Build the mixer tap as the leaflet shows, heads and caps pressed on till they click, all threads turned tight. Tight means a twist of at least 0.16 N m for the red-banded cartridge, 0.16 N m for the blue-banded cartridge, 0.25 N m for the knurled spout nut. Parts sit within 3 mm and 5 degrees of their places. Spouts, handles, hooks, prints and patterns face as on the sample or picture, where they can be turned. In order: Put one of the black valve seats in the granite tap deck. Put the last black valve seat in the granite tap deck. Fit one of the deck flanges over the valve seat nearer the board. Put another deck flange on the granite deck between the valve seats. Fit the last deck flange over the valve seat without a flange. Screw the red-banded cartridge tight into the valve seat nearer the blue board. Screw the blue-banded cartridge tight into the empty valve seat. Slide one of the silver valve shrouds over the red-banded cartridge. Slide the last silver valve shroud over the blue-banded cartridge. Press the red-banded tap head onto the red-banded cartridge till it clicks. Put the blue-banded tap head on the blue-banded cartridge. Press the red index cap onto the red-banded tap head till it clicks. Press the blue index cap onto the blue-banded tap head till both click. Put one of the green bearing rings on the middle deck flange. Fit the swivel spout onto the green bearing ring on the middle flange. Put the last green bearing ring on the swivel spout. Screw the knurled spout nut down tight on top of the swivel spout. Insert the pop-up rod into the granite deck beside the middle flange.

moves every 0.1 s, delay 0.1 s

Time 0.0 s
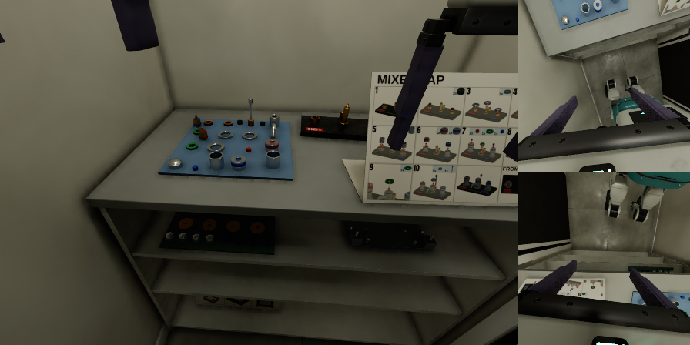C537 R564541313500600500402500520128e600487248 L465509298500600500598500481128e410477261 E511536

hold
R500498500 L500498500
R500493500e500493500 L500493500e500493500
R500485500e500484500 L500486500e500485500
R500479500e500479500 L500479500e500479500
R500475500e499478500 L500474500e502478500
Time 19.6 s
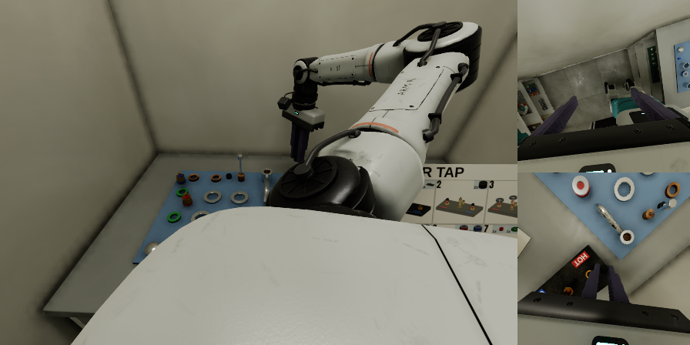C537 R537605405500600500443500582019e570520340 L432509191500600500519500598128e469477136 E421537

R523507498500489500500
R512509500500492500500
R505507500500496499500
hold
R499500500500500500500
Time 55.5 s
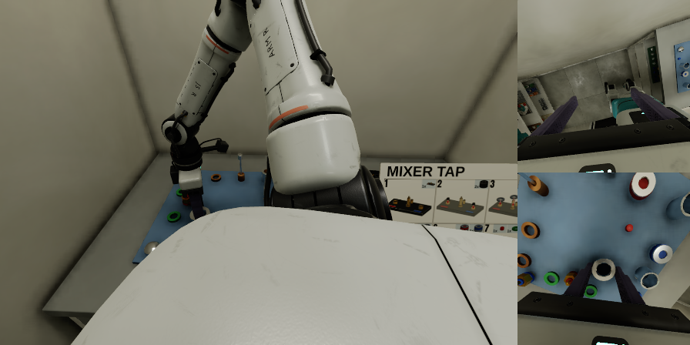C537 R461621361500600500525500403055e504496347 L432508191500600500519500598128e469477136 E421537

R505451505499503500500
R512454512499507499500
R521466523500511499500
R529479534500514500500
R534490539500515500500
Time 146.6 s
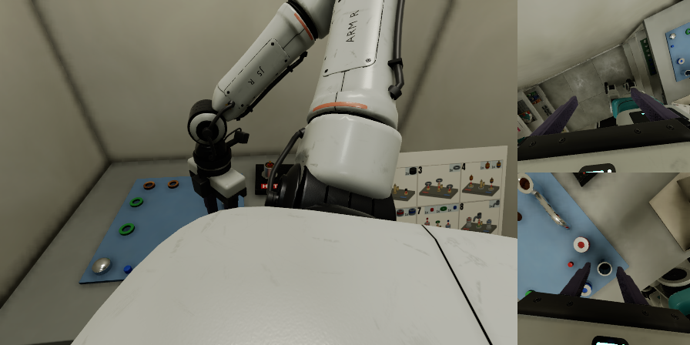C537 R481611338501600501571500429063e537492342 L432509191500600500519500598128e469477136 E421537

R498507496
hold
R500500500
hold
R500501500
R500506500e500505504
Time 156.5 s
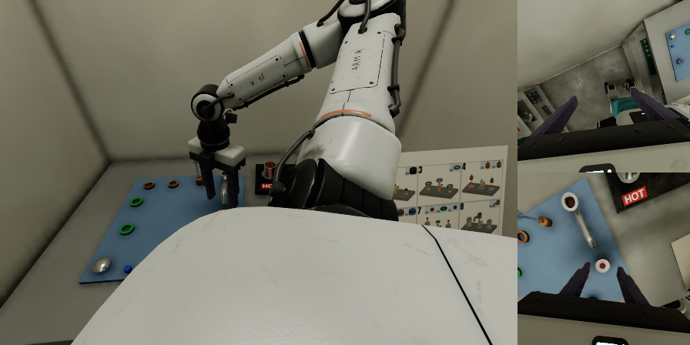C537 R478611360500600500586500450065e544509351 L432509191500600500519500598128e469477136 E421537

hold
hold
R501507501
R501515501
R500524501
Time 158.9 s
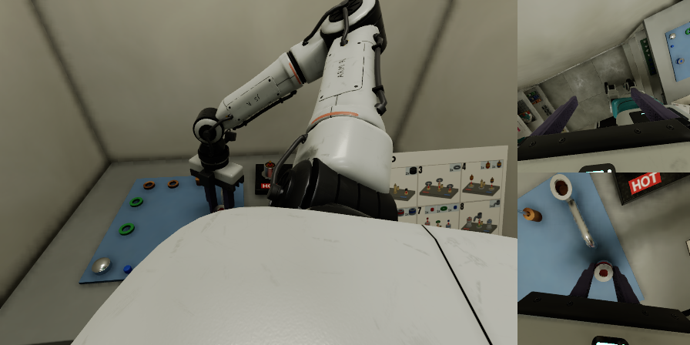C537 R477619360499600500586501450043e541512354 L432509191500600500519500598128e469477136 E421537

R516466521
R523479531e518493488
R528491538e515499492
R530496541e512501494
R530496542e509502496
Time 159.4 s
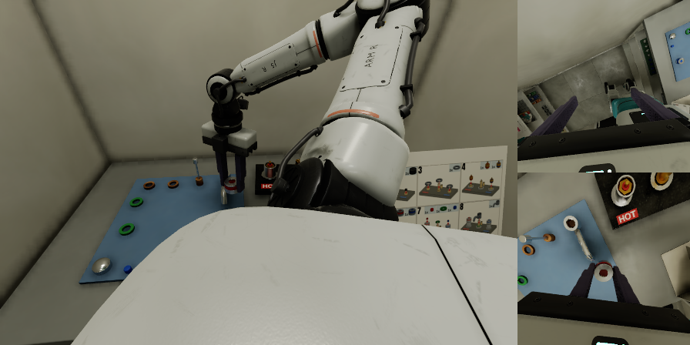C537 R486605372499600499586500450043e550506347 L432509191500600500519500598128e469477136 E421537

R530496541e507504498
R530496541e505505500
R529496541e503507502
R528496539e501508504
R526499534e499508505
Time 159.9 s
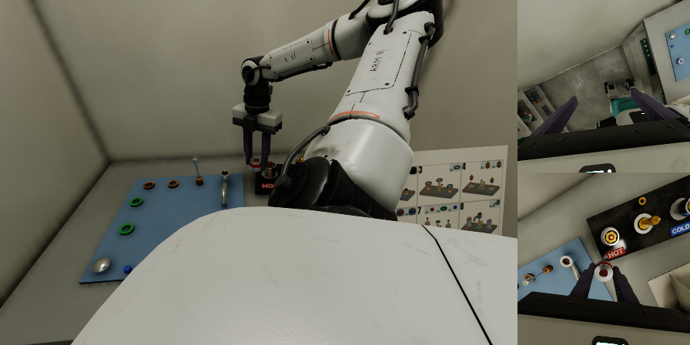C537 R503602395499600499586500450043e554509346 L432509191500600501519499598128e469477136 E421537

R522502529e498509506
R514506519
R507508510
R503506504
hold
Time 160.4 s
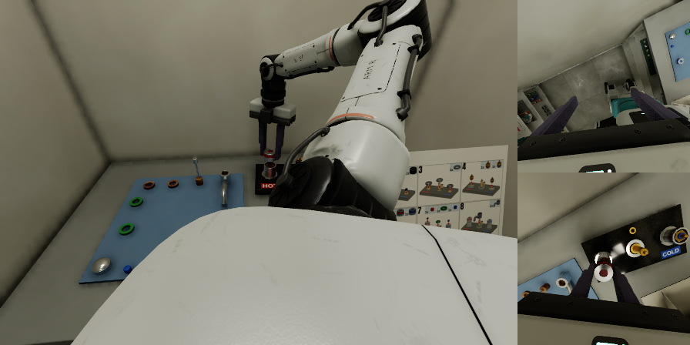C537 R513604408499600500587500450043e553513349 L432509191500600500519500598128e469477136 E421537

hold
hold
R499504500
R499508500
R500510500
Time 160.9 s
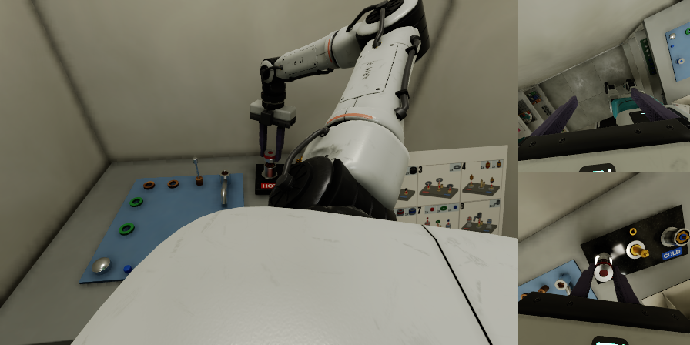C537 R513606408499600500586500450043e553513349 L432509191500600500519500598128e469477136 E421537

R500511500
R500511500
R500512500500500499500
R500514500
R500516500
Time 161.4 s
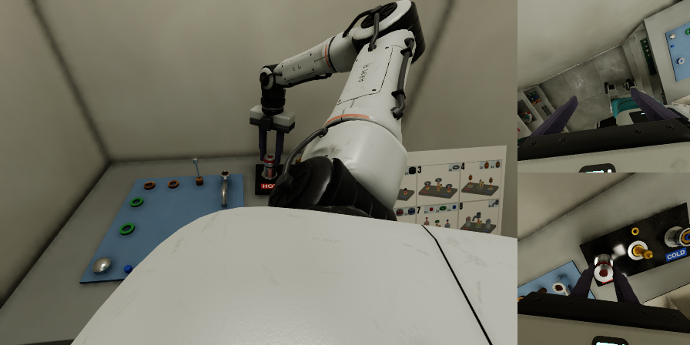C537 R513609409500600501586501449043e552515351 L432509191500600501519499598128e469477137 E421537

R500516500
hold
hold
R500509500
R500505500
R500502500
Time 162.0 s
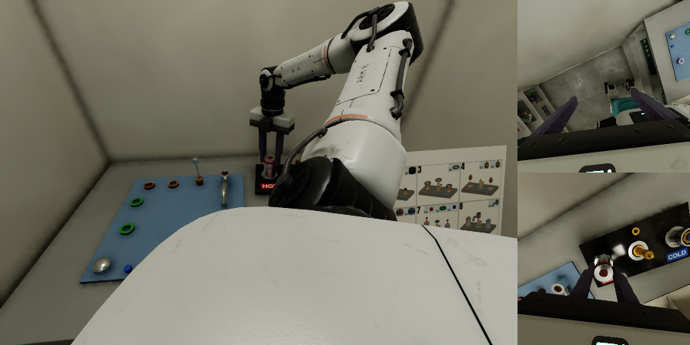C537 R513610409500600500586500450043e552515351 L432509191500600501519499598128e469477137 E421537

R500499500
R500498500
hold
hold
R500498500500500500519
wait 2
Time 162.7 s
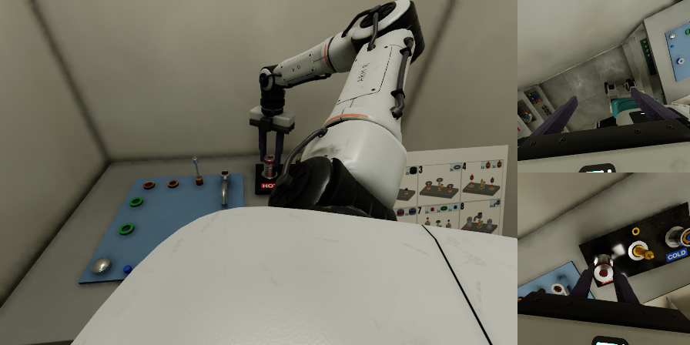C537 R513610408500600500586500450043e552514350 L432509191500600500519500598128e469477136 E421537

hold
hold
hold
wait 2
R500491499
R500480499500500500503
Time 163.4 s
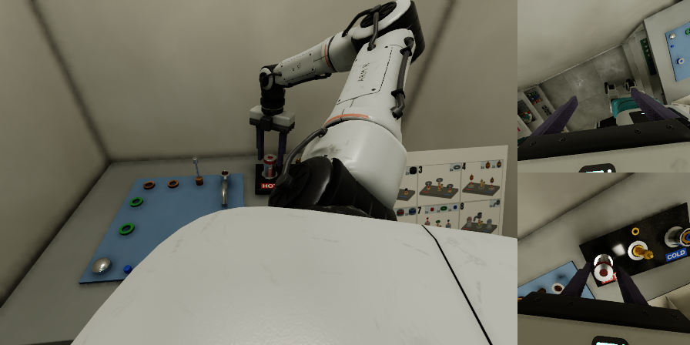C537 R513610408500600500586500450062e552514350 L432509191500600500519500598128e469477136 E421537

R499465498502500499500
R495456493504500498500e506482487
R485463479504500497500e506480485
R476479466504500497500
R470497459504500497500
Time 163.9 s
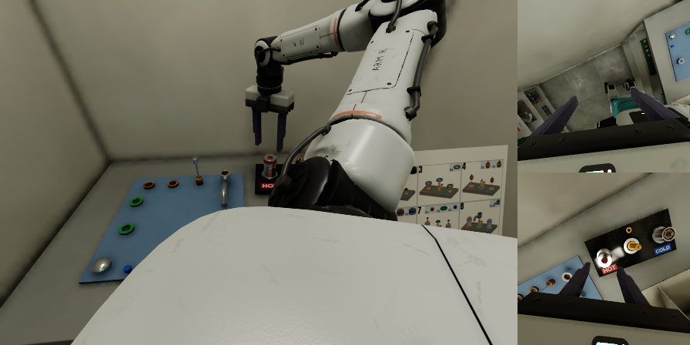C537 R509592404503600505586500450065e554506345 L432509191500600500519500598128e469477136 E421537

R468508456504500498500
R467513455
R467513455
R468513456e487501508
R468513456
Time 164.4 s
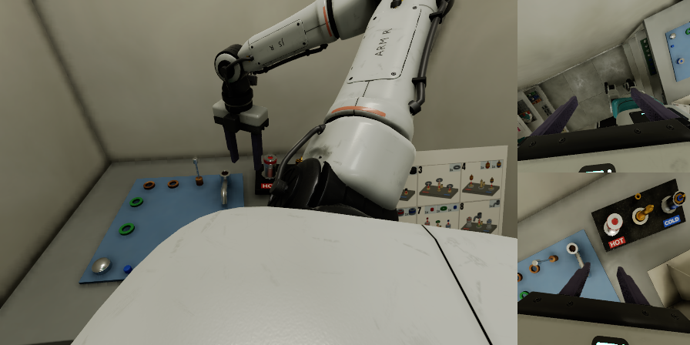C537 R492595380506599511586500450065e550499342 L432509191500600500519500598128e469477136 E421537

R467513455
R468513455
R468513456
R468513456
R469513457
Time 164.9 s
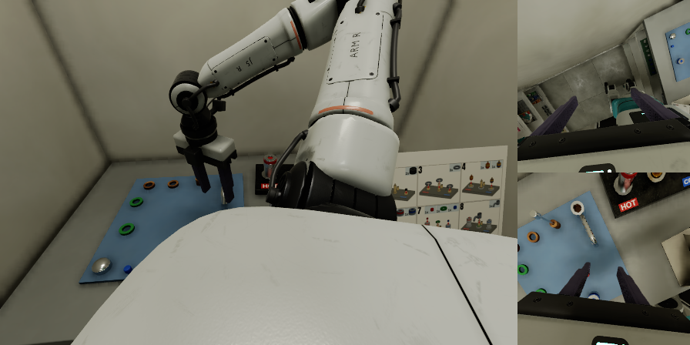C537 R475602356506599511586500450065e538502349 L432509191500600500519500598128e469477136 E421537

R470512459
R471512462
R473513465
R481514474
R489515485
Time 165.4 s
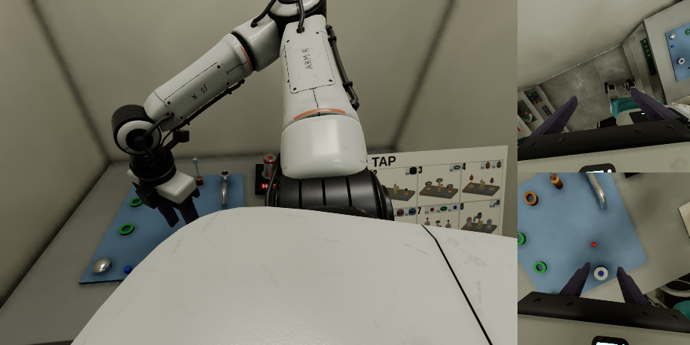C537 R459609334507599511586500450065e515508356 L432509191500600500519500598128e469477136 E421537

R495510494
hold
hold
hold
R499507501
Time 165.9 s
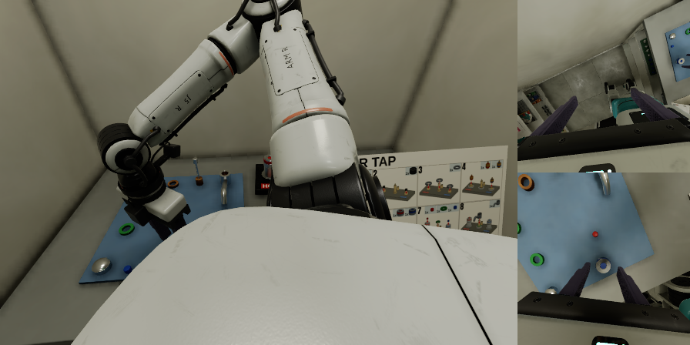C537 R456613330506599510586500450065e508508355 L432509191500600500519500598128e469477136 E421537

R499515501
R500523501
R500528501
R500524500
R500515500
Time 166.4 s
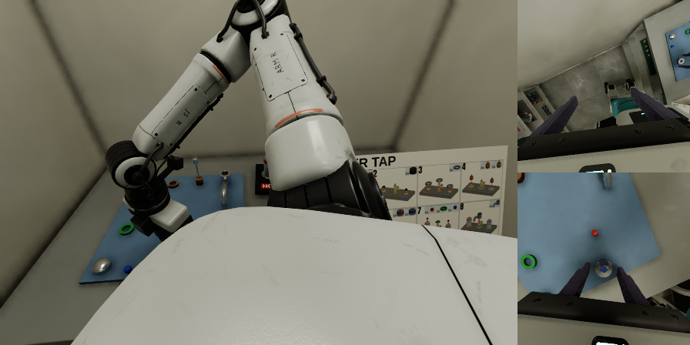C537 R456623331506599510586500450065e503510356 L432509191500600500519500598128e469477136 E421537

R500507500
hold
hold
R500500500500500500471
hold
hold
